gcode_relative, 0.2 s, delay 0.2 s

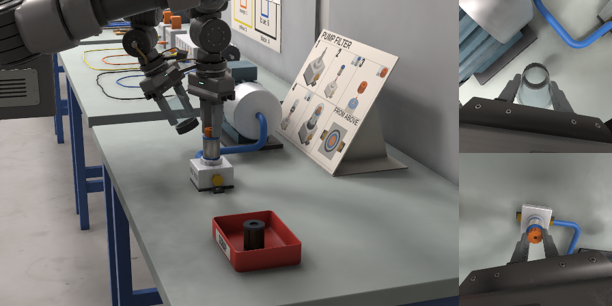R 457 -99 126, 0 0 -100, -41 91 0, 26. L 433 166 92, 43 -11 -90, -70 -67 -25, 57. Base. Camera 138 -1658 596, 21 93 -31, 97 -23 -1

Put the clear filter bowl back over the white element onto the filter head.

T1 G91 G1 X0.0 Y0.0 Z0.0 A0.0 B0.0 C0.0 S44.1
T2 G91 G1 X0.0 Y0.0 Z0.0 A0.0 B0.0 C0.0 S47.6
